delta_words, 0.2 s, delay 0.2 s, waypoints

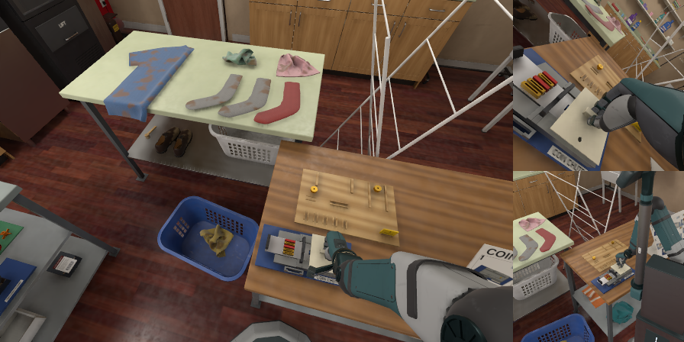R 226 740 205, 2 100 0, 21 0 98, 6, tips 16 36 125, 20 57 126, 4 57 125. Base. Head 85 55. Camera 825, 0 82 57, 100 0 0

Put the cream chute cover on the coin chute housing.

R left 2 down 4 tipaway 0 close 6t504526490i500482492m500493497 B500500500 E500500
